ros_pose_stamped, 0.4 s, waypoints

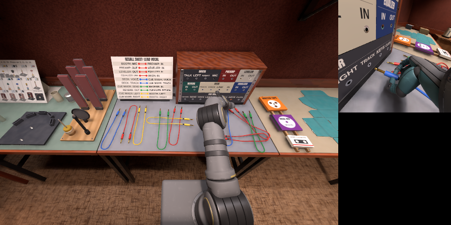R 650 -232 43, 53 -1 -85, -2 -100 0, 3, tips 15 28 90, 16 48 91, 5 38 52. Base. Head 0 49. Camera 18 158 710, 66 0 -75, 0 -100 0
pose: {position: {x: 0.6503, y: -0.2318, z: 0.0430}, orientation: {x: 0.962, y: -0.009, z: 0.274, w: 0.001}}
gripper: {position: 0.0027}
thumb: {thumb_x: 0.0148, thumb_y: 0.0278, thumb_z: 0.0900}
index: {index_x: 0.0159, index_y: 0.0478, index_z: 0.0913}
middle: {middle_x: 0.0054, middle_y: 0.0382, middle_z: 0.0524}
base: {forward: 0.0000, left: 0.0000, turn_left: 0.000}
head: {pan: -0.001, tilt: 0.851}

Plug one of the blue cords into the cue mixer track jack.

pose: {position: {x: 0.6526, y: -0.2330, z: 0.0422}, orientation: {x: 0.962, y: -0.019, z: 0.274, w: 0.004}}
gripper: {position: 0.0004}
thumb: {thumb_x: 0.0159, thumb_y: 0.0322, thumb_z: 0.0880}
index: {index_x: 0.0165, index_y: 0.0436, index_z: 0.0892}
middle: {middle_x: 0.0054, middle_y: 0.0382, middle_z: 0.0523}
base: {forward: -0.0001, left: -0.0001, turn_left: 0.000}
